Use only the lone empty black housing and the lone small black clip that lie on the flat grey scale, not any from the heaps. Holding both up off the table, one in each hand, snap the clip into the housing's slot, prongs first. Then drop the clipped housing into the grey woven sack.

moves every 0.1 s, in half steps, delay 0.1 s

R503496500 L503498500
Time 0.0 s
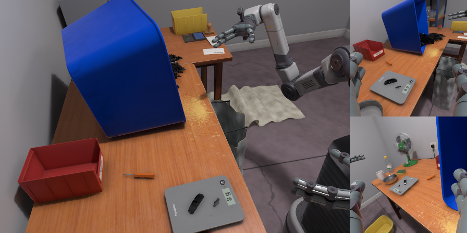C540 R546610488448507415418524552126t500425646i512574647m488574647e627682509 L566612335436515576577512563126t500575645i512426647m488426647e644685276

Re514494512
Re535484527
Re548476536
Re550470537
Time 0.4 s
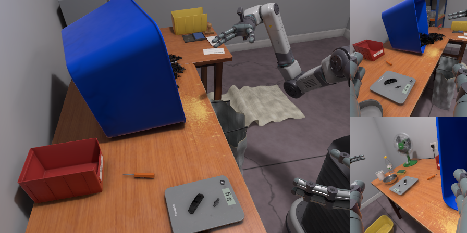C540 R546610488448507415418524552126t500425646i512574647m488574647e631680511 L566612335436515576577512563126t500575645i512426647m488426647e644685276

Re550468534
Re547466531
Re544464532
R501498498e542462530
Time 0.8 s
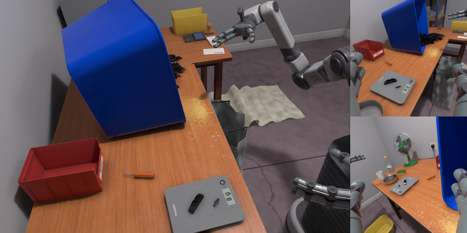C540 R546610488448507415418524552126t500425646i512574647m488574647e641674519 L566612335436515576577512563126t500575645i512426647m488426647e645685276

Re539460528
R501496490500500506500t500504500i500496500m500496500e530466520 L503498500503502497500t500496500i500504500m500504500
R493496468501498517500t500509500i500491500m500491500e509490505 L502504504510506488500t500490500i500510500m500510500
R482494443503496531500t500512500i500489500m500489500e490512494 L501508508518508481500t500488500i500512500m500512500
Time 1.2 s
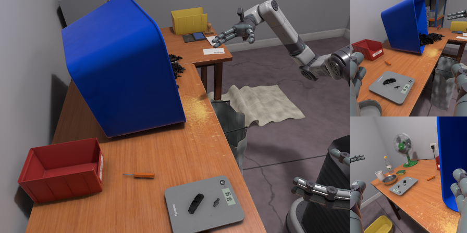C540 R545610487448506415417521552126t500428646i512571647m488571647e650666524 L566612336438515577578509562126t500573646i512429647m488429647e644685276

R473494423504498545500t500510500i500489500m500489500e479524485 L502512510520508480500t500490500i500511500m500511500
R468498408506498552500t500508500i500489500m500489500 L502512510519510477500t500492500i500511500m500511500
R468502405506502552500t500506500i500489500m500489500 L502510510519510477500t500494500i500511500m500511500
R467508402506504552500t500505500i500489500m500489500 L504510511519510477500t500495500i500511500m500511500
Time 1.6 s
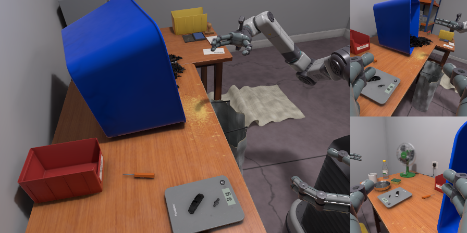C540 R538609469451492413414491550099t500440646i512557647m488557647e646670521 L566615338446514583582487556099t500559646i512444647m488444647e644687279

R467514402510506550500t500506499i500489499m500489499 L504510511519510477500t500494500i500511500m500511500
R467518402514510548500t500507500i500489500m500489500e471512488 L502510510521510476500t500493500i500511500m500511500
R470524402520512548500t500508500i500488500m500488500e470504496 L502510510521510476500t500492500i500511500m500511500
R472528403524512546500t500509500i500488500m500488500e464498499 L502510510519510477500t500491500i500512500m500512500
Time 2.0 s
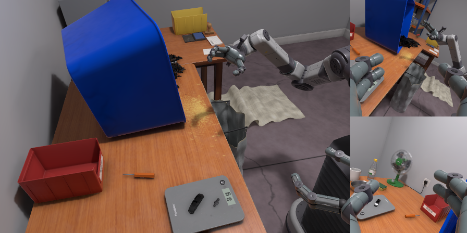C540 R530614446451481415429452552075t500449646i512542647m488542647e638675517 L566618341455509589581462545075t500551646i512459647m488459647e645689282

R473530404528512547500t500509500i500488500m500488500e458492504 L502510510519510477500t500491500i500512500m500512500
R477528410531510547500t500509500i500489500m500489500e457482508 L504508511518508476500t500491500i500512500m500512500
R480526421534510544500t500509500i500495500m500495500e455478510 L504510511518508476500t500491500i500506500m500506500
R484524426535510545500t500511500i500496500m500496500e454474511 L504508511519510474500t500489500i500506500m500506500
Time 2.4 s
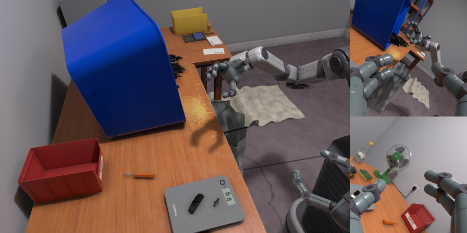C540 R524620428451482415451424543054t500459646i512530647m488530647e631674517 L566620343461505592576444535054t500541646i512471647m488471647e646691284

R487524434534508544500t500512500e454476508 L502510510519510474500t500488500
R486520442534508544500t500504499i500494499m500494499 L501508508518510476500t500498499i500503499m500503499
R490518447535508545500t500501500i500499500m500499500 L504510508518510476500t500492498i500508498m500508498
R492516451535506545500t500502500 L505510509518508476500t500495500i500501500m500501500
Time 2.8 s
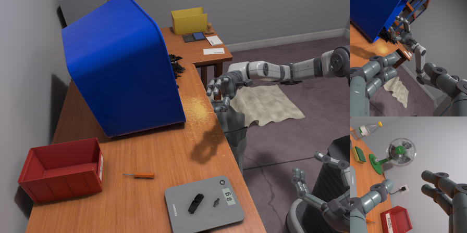C540 R521626413451489414488403519040t500469645i512525646m488525646e620669519 L567623346470498595563425518038t500531645i512476646m488476646e648693288

R491512458534506544500t500503500 L505508509518508476500t500492498i500504499m500504499
R491510464534506544500 L502508510518510476500t500499501i500497501m500497501
R492508469534506544500 L502510510516510474500
R492506472532504545500t500501500 L505510509516510474500t500501501
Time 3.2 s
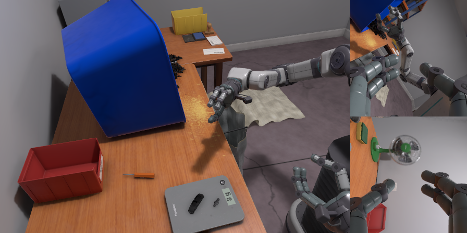C540 R518628406450494414517401497038t500471646i512527647m488527647e614669517 L567625348475491596551414506031t500526645i512477646m488477646e649695291

R493504474532504545500 L505508509518510476500
R494504476531504547500 L504510511518510476500
R494502479531502547500 L504510508516510474500e505510519
R496500483531502547500 L504510508516510474500
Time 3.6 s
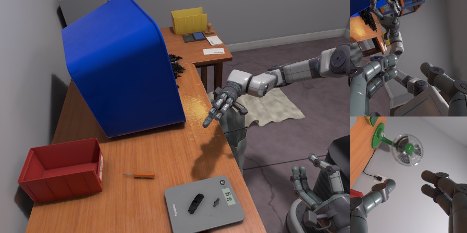C540 R516630400449498414553420471037t500472646i512527647m488527647e608667515 L568628350480483596530405489034t500526646i512476647m488476647e652697295

R497500485531502547500 L504508511515510476500
R499498486530500549500 L504508511515512476500
R499496486528500547500 L504508508516512474500
R497498487528500547500 L504508508516510474500
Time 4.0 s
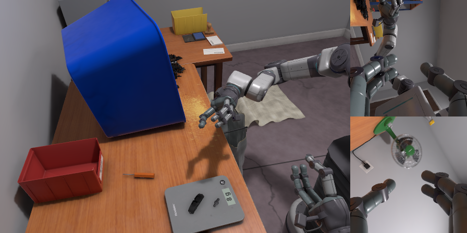C540 R515630397449499414573447457037t500472646i512527647m488527647e605664516 L568630352484476596513403478034t500526646i512476647m488476647e654698297

R499500486530498549500 L505510509516510474500
R502500486528496547500 L505510509515512476500
R504502485530494549500 L504510511516512474500
R506502484528494547500 L502508510516512474500
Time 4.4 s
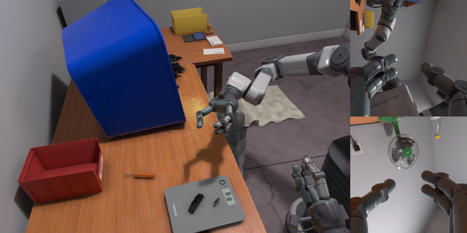C540 R515631394451500413586487451037t500472646i512527647m488527647e601658517 L569632354486467594493406466034t500526646i512476647m488476647e657700300

R507504485530492549500 L502510510515512473500
R509504484528492547500 L504510508513514475500
R506504484528490547500 L505510509515514476500
R507510482529488546500 L505510509515514476500
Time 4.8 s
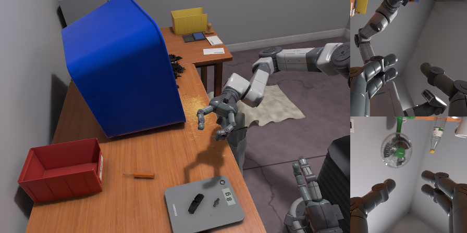C540 R516633390456502410586529458037t500472646i512527647m488527647e598650519 L569634356488460591471414458034t500526646i512476647m488476647e660701303

R509512484531488547500 L504510511515514476500
R510514482529486546500 L502508510515512476500
R508516481528484542500 L504508508512512476500
R507516482526486535500 L504508508511512481500
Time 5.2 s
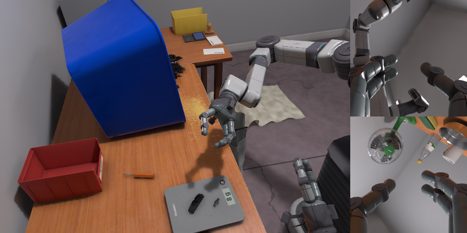C540 R517637386464509407571567479037t500472646i512527647m488527647e591633521 L569637358489451587449428453034t500526646i512476647m488476647e663701306

R510518482524486533500 L504508508510512482500
R510518482524486533500 L504506508511512481500
R506516484524486533500 L504506508510512482500
R507518482527484533500e472408471 L504506508511512481500
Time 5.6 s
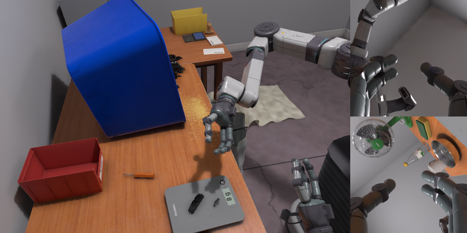C540 R518640383469517406556583496037t500472646i512527647m488527647e588622519 L569639360489447584437438453034t500526646i512476647m488476647e665702307

R506520484527482533500e471404463 L504508508511514481500
R503524484529480534500e474414460 L504508508511516481500
R501530483532478537500e470418449 L502510510512516479500
R497532485534476537500 L501510511514516478500
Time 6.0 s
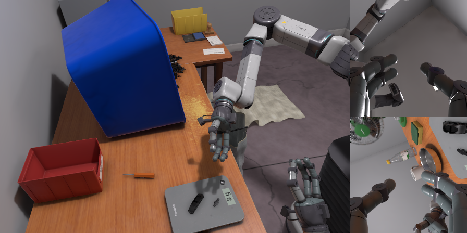C540 R518646380477529407531593521037t500472646i512527647m488527647e583604513 L570641362490442581424453456034t500526646i512476647m488476647e666702308

R499526483536474538500 L504508511514518478500
R497532485537474537500 L505512512514520478500
R496530483536474535500e479444432 L504510511514520478500
R494524485534474534500e478470442 L503508513512518479500
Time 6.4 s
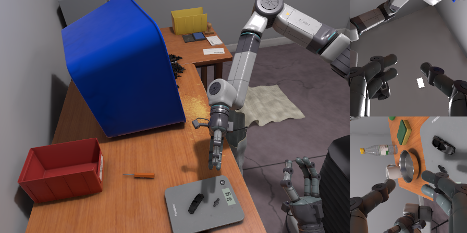C540 R517654377483547414498587548037t500472646i512527647m488527647e578587501 L570643365490435575412471463034t500526646i512476647m488476647e668702310

R495522488534474531500e479484451 L503508513510518479500
R491520489535472530500e478484448 L503508513511520481500
R488518490536470528500e479480438 L503510513512520479500
R488516490538470527500e482478435 L504510511512520479500
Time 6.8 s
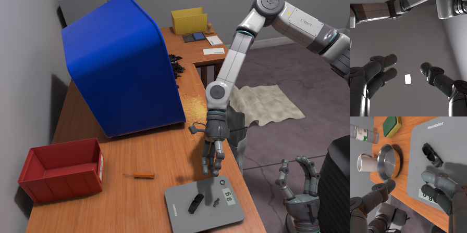C540 R515660374487567427465566567037t500472646i512527647m488527647e574580487 L570646368490430570403490477034t500526646i512476647m488476647e668702312

R488514490541468529500e484478429 L503512513512522479500
R486506488542468528500e490474429 L503508513511522481500
R489504488542468525500e490476421 L503510513511524481500
R489494488542468522500e492482425 L503510513511524481500
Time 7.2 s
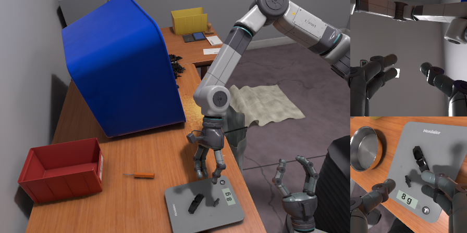C540 R512663373487582445441538571037t500472646i512527647m488527647e572575476 L570648370490426566401506491034t500526646i512476647m488476647e669703313

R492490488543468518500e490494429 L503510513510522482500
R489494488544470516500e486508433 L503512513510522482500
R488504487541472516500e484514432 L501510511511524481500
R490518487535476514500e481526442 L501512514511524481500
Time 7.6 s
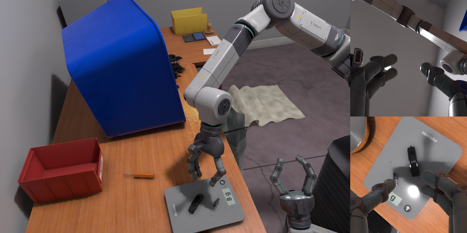C540 R509663371485594469422508562037t500472646i512527647m488527647e571573462 L570651372490422562402519509034t500526646i512476647m488476647e668703313

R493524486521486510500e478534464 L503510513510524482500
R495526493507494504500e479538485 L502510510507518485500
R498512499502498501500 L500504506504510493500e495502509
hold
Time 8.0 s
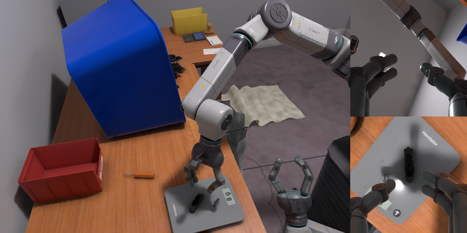C540 R507668369483596480416496555037t500472646i512527647m488527647e567578454 L570654375490419558408530525034t500526646i512476647m488476647e667703314

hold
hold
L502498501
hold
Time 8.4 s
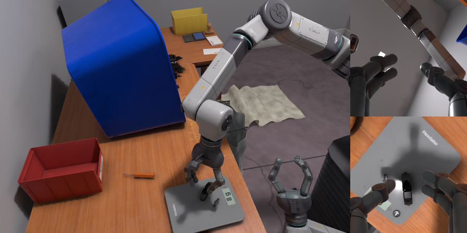C540 R507668369482596480416496555037t500472646i512527647m488527647e567578454 L570654375490419558408530526034t500526646i512476647m488476647e667703315

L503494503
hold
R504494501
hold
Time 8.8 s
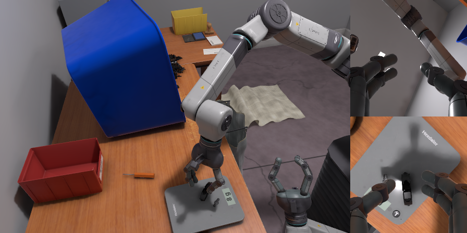C540 R507668369482596480416496555037t500472646i512527647m488527647e567578454 L570653375490419558408530526034t500526646i512476647m488476647e667703315

hold
R514500517e496508517
R527502533500498500500e495512540
R530500539500496500500e496514549
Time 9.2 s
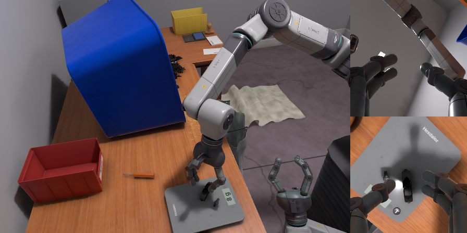C540 R509669371482596480416496554037t500472646i512527647m488527647e567578456 L570653375490419558408530526034t500526646i512476647m488476647e667703315

R530500536501496498500e495518546
R527500530e496518541
R521502525500498500500e493526536
R511498515500498500500
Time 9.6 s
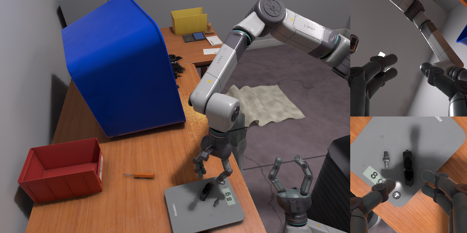C540 R515669379483597480415496553037t500472646i512527647m488527647e567580467 L570653375490419558408530526034t500526646i512476647m488476647e667703315

hold
hold
hold
hold
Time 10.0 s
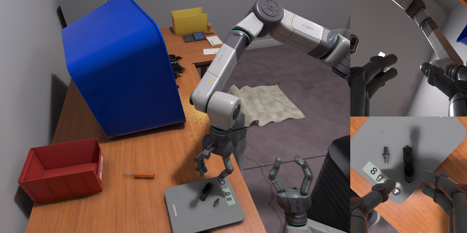C540 R515669380483597480415496552037t500472646i512527647m488527647e567581470 L570653375490419558408530526034t500526646i512476647m488476647e667703315

R498516496t500503500i500497500m500497500e488522493
R496534492t500504499i500497499m500497499e478540492
R495540491t500512497i500490498m500490498e482540490 L500498500
R494532492t500503499i500497499m500497499e486528486
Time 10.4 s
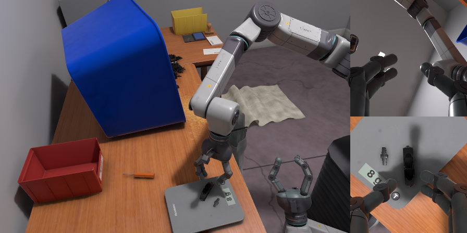C540 R515675379484597480415496552032t500475645i512524646m488524646e565585470 L570653375490419558408530526034t500526646i512476647m488476647e667703315

R498526493t500509498i500493499m500493499
R500516494t500495502i500503501m500503501
hold
R500500500
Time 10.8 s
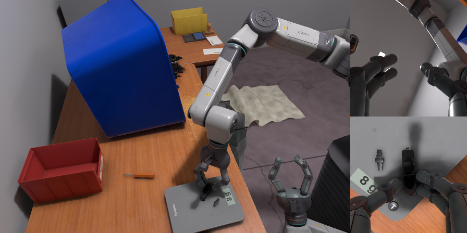C540 R514680377484597480415496552023t500480645i512520646m488520646e563589468 L570653375490419558408530526034t500526646i512476647m488476647e667703315

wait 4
R503496500
hold
hold
Rt500506500i500496500m500496500
hold
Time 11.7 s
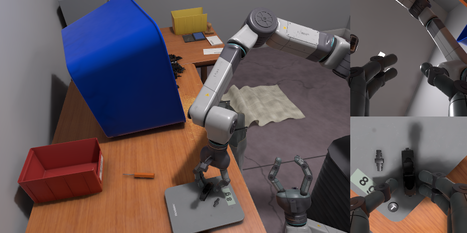C540 R513680377484597480415496552030t500476646i512523646m488523646e563589467 L570653375490419558408530526034t500526646i512476647m488476647e667703315

Rt500506500i500496500m500496500
Rt500506500i500496500m500496500
Rt500505500i500496500m500496500
Rt500506500i500496500m500496500
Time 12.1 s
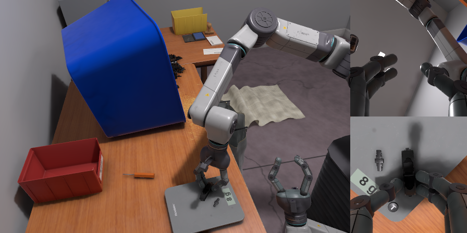C540 R513680377484597480415496552017t500483646i512518646m488518646e563589467 L570653375490419558408530526034t500526646i512476647m488476647e667703315

Rt500501499i500500501m500500501
Rt500510495i500493497m500493497
Rt500519490i500485494m500485494
Rt500525487i500479491m500479491
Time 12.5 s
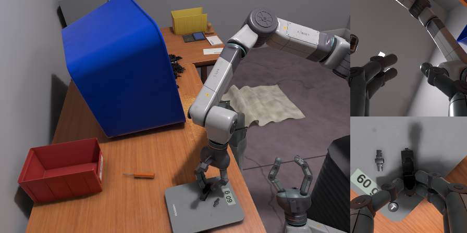C540 R513680377484597480415496552013t500486645i512517647m488517646e563589467 L570653375490419558408530526034t500526646i512476647m488476647e667703315

hold
hold
R506476502 L502494501
R510452503497498500500 L502492504
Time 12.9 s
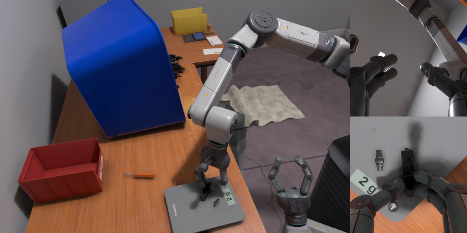C540 R514680377484597480415496552012t500487645i512516646m488516646e563589467 L570653375490419558408530526034t500526646i512476647m488476647e667703315

R515430504496498499500 L502488507
R519420505494496498500 L502490507
R520408507493496496500 L500490506
R526404509494496495500e520476530 L500490506
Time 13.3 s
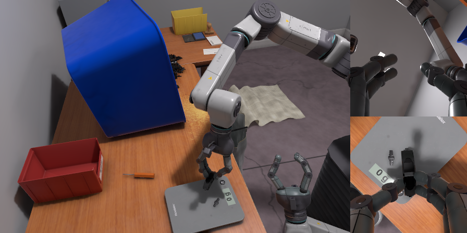C540 R517665378485596476414499550012t500487645i512516646m488516646e566585473 L570652376490419558408530526034t500526646i512476647m488476647e667703315

R535404511493494496500e523476535 L500488506
R548412514491492495500e525482545 L500488506
R563420519488492493500e527488552 L500490506
R572436524486492491500e528498557 L500490506
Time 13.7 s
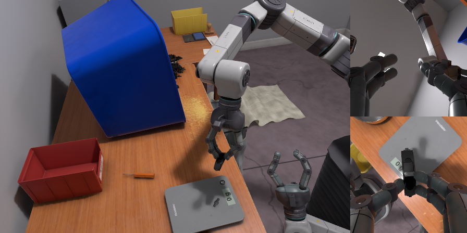C540 R525645381489595469411505546012t500487644i512516646m488516646e572579482 L570650378490419558408530526034t500526646i512476647m488476647e666703316

R582450527484490491500e530508564 L500490506
R591464529485490490500 L500490506
R593474529485490490500 L502490504
R595482530485490490500 L502492504
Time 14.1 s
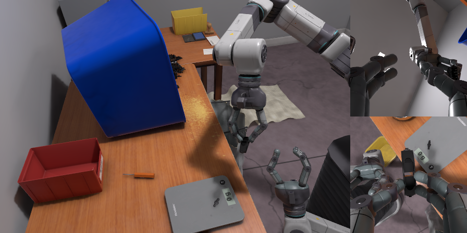C540 R546635387499590457409517538012t500487644i512516646m488516646e581581500 L569648379490419558408530526034t500526646i512476647m488476647e666703317

R591486529485490493500e535530561 L502492504
R584490524486490491500e533526551 L500490503
R574504515488492493500 L500490503
R561520505491494495500 L500492503
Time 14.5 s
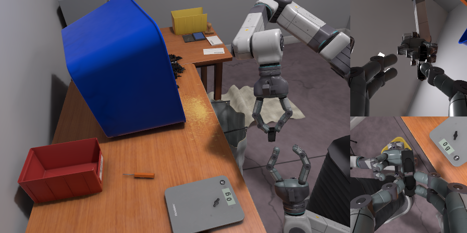C540 R562633392505585448408524530012t500487644i512516646m488516646e588586510 L569647380490419558408530526034t500526646i512476647m488476647e665703317

R542532494494496495500 L500494503
R526534488497496497500 L502492501
R514532486498498499500 L502492501
R510524488 L502494501
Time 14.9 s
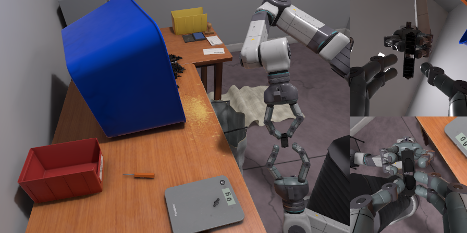C540 R570640391509583445408527526012t500487644i512516646m488516646e589591514 L569646381490419558408530526034t500526646i512476647m488476647e665703318

R508512494
hold
hold
hold
R501498498
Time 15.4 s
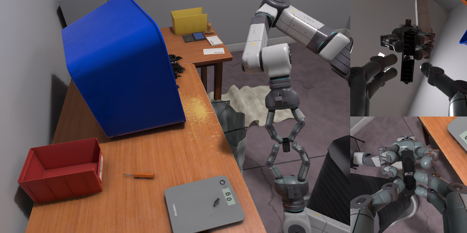C540 R571643390509583445408528526012t500487644i512516646m488516646e588591513 L569646381490419558408530526034t500526646i512476647m488476647e664703318

Rt500522489i500480491m500480491
R501498498 L503498497
R501498496 L504498495
hold
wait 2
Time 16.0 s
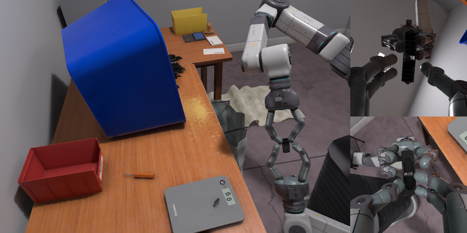C540 R571643389509583445408528526012t500487645i512516646m488516646e587591513 L569646380490419558408530526034t500526646i512476647m488476647e665703317

R502496501 Lt500497500i500503500m500503500
R502494501501502498500 Lt500495500i500505500m500505500
Lt500495500i500505500m500505500
Lt500495500i500505500m500505500
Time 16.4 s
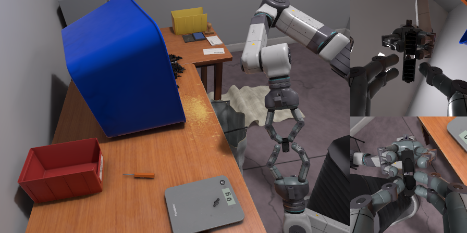C540 R571643390509583445408528527012t500487645i512516646m488516646e588591513 L569646380490419558408530526027t500523646i512479647m488479647e665703317

Lt500495500i500505500m500505500
Lt500495500i500505500m500505500
Lt500495500i500505500m500505500
Lt500499500i500505500m500505500
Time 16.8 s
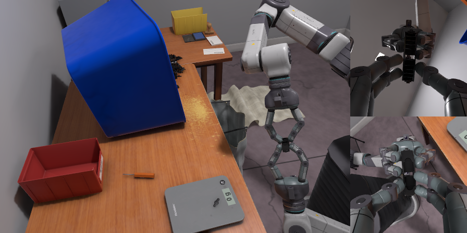C540 R571643390509583445408528527012t500487645i512516646m488516646e587591513 L569646380490419558408530526016t500518646i512484647m488484647e665703317

Lt500498499i500501499m500501499
Lt500489495i500508496m500508496
Lt500478490i500515493m500515493
Lt500473486i500520491m500520491
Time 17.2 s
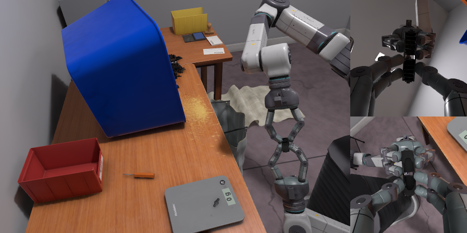C540 R571643390509583445408528527012t500487645i512516646m488516646e587591513 L569646380490419558408530526014t500516645i512486646m488486646e665703317

hold
Lt500475487
R503496500
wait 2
Rt500512495i500489496m500489496
Rt500499500i500499500m500499500
Ri500501500m500501500
Rt500499500i500502500m500502500
Rt500499500i500502500m500502500
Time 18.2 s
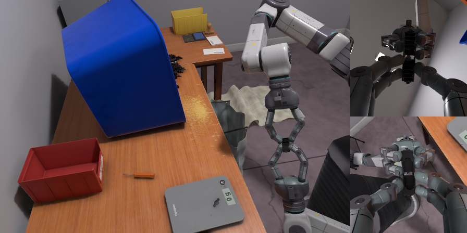C540 R571643390509583445408528527016t500484645i512517647m488517647e588591513 L569646380490419558408530526012t500515645i512486646m488486646e665703317

Rt500498500i500502500m500502500
Rt500497500i500503500m500503500
Rt500496500i500502500m500502500
Rt500496500
hold
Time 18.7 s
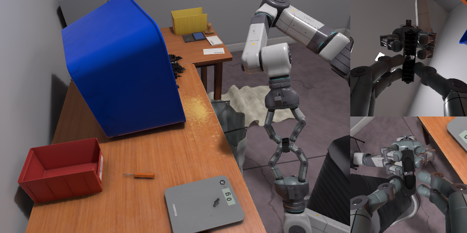C540 R571643390509583445408528527023t500481645i512520647m488520647e588591513 L569646380490419558408530526012t500515645i512486646m488486646e665703317

R502488504e504494501
R500474513t500499500
R488464514503502500500
R469462505510502501500
